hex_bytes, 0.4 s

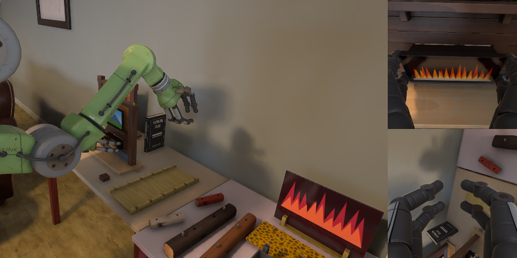R 9 246 797, 57 68 46, -31 70 -65, 24, tips 18 -20 146, 18 20 147, -18 20 147, -18 -20 147. L -362 535 1143, 67 20 72, 73 0 -68, 126, tips 19 77 144, 18 -76 145, -18 -75 145, -18 76 145. Base. Camera 627, 4 35 94, 99 -11 0

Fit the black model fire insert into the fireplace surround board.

800800800800800800CEC800800800800800800800800800800800800810809839800800800085800800800800800800800800800800800800800800800
